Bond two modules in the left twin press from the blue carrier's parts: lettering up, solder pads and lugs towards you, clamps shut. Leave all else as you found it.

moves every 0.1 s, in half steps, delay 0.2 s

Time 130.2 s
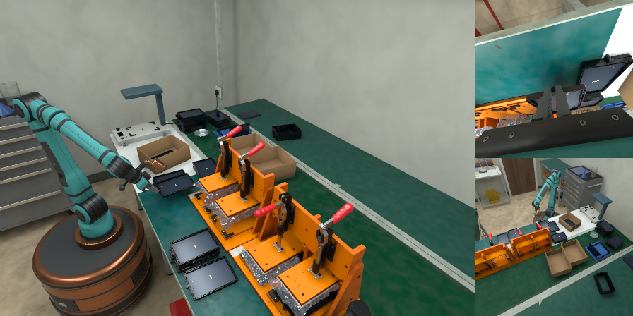C532 R401722523550582530449500586009

R531508375
R530504392
R522502420
R517500442
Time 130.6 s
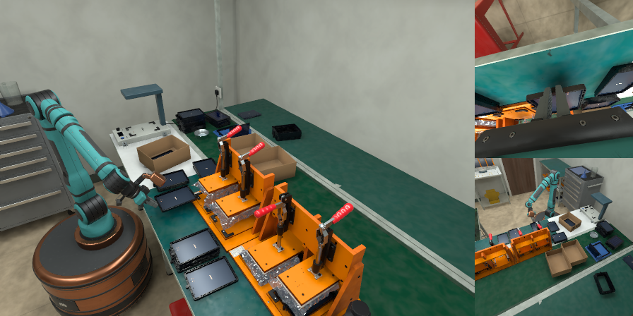C532 R405724501549582530449500586009

R509498464
R505496481
R501496490
hold
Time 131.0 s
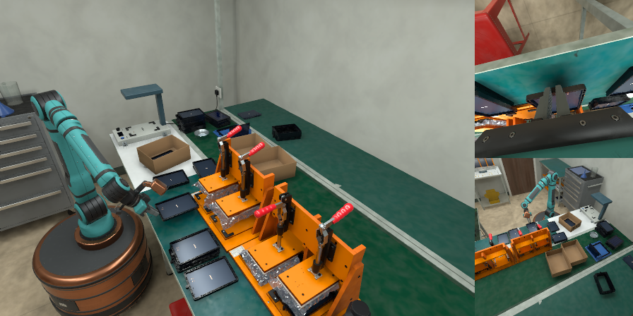C532 R409725489549582529449500586009

R499498498
hold
hold
hold
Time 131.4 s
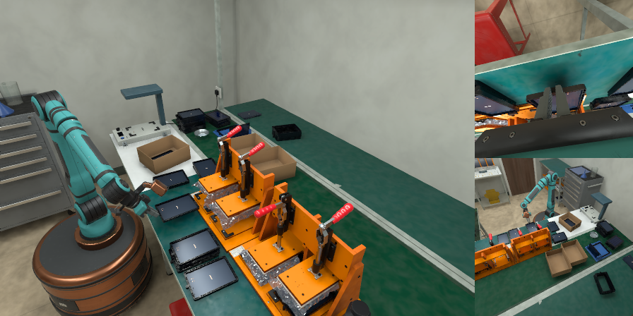C532 R409725488549582529449500586009

hold
hold
R498496504
hold
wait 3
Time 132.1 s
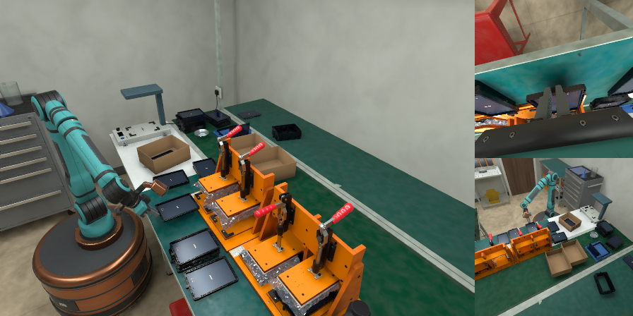C532 R409725488549582529449500586009

R511498510502500499500
R528498521
R556496537
R581496552
R597496563
